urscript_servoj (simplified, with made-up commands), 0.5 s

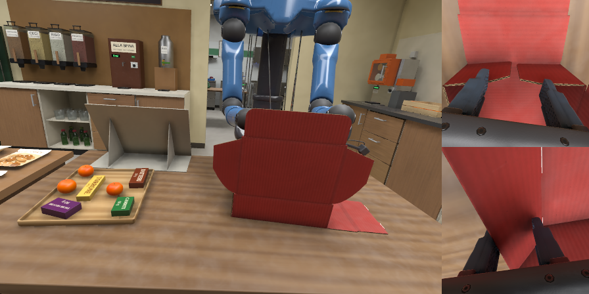R joints -12 15 84 -5 -80 13, 595 -128 68, 35 -2 -94, 3 100 -1, 46. L joints -9 25 76 0 -100 -93, 582 139 93, 2 0 -100, 98 -20 2, 71. Torso joints 717. Base. Camera 1261 -147 424, -95 -7 -32, -10 99 6
right: servoj([-0.2038, 0.2685, 1.4630, -0.0882, -1.3922, 0.2299])
right: rq_move(130)
left: servoj([-0.1511, 0.4440, 1.3193, 0.0002, -1.7519, -1.6175])
left: rq_move(62)
set_torso([0.717])
set_base([0.000, 0.000, 0.0000])

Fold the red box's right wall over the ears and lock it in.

right: servoj([-0.1717, 0.2656, 1.3856, -0.0829, -1.3096, 0.2020])
right: rq_move(191)
left: servoj([-0.1501, 0.4559, 1.2702, 0.0028, -1.7309, -1.6192])
left: rq_move(41)
set_torso([0.716])
set_base([0.000, 0.000, 0.0008])
